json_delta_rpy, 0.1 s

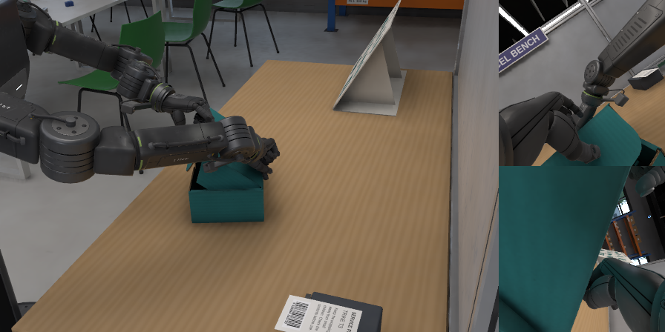R 680 -48 76, 41 15 -90, 2 98 17, 0, tips 8 47 99, 17 28 99, 5 38 55, -8 35 49, -18 34 44. L 547 -49 169, 46 -33 -83, -80 25 -54, 34, tips 13 -7 105, 13 -71 106, 5 -36 62, -8 -34 55, -18 -33 50. Base. Camera 686 -1084 664, -4 88 -48, 100 2 -4

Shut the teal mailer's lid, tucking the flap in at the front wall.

{"right": {"thumb": {"thumb_x": -0.8, "thumb_y": -4.0, "thumb_z": 1.8}, "index": {"index_x": -0.5, "index_y": 2.7, "index_z": 2.7}, "middle": {"middle_x": 0.0, "middle_y": 0.7, "middle_z": -1.2}}, "left": {"position": {"x": 0.0, "y": 0.3, "z": -6.1}, "rotation": {"roll": -0.7, "pitch": -2.0, "yaw": 0.0}, "grip": 0.41}}
